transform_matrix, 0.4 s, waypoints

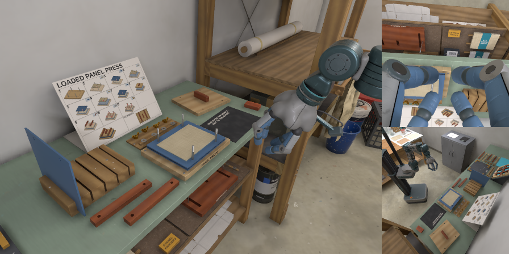R 557 -278 266, 31 -25 -92, 95 14 29, 30, tips 0 -25 157, 24 0 158, 0 24 158, -24 0 158. Base. Camera 818 264 666, -9 -84 -54, -100 9 2
matrix: -0.051 0.948 0.313 0.557 0.957 0.136 -0.255 -0.278 -0.284 0.286 -0.915 0.266; gripper: 0.030; thumb: 0.000 -0.025 0.157; index: 0.024 0.000 0.158; middle: 0.000 0.024 0.158; ring: -0.024 0.000 0.158
base: 0.000 0.000 0.000

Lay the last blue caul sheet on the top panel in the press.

matrix: -0.052 0.949 0.311 0.557 0.958 0.136 -0.255 -0.278 -0.284 0.285 -0.916 0.266
base: 0.080 0.000 -0.012
